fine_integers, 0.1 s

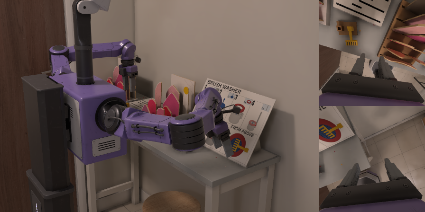R 444 -323 942, 34 -7 -94, -19 -98 0, 72. L 481 453 977, 4 -3 -100, 20 -98 4, 40. Base. Camera -538 -1400 1595, 52 79 -32, 84 -54 0
44409,-32309,94214,30431,-2982,5392,7237,48120,45261,97747,30909,3158,534,3975,0,0,0

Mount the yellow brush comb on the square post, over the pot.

44417,-32324,94195,30427,-2982,5382,7237,50476,51951,94834,30951,4807,330,3975,0,0,5
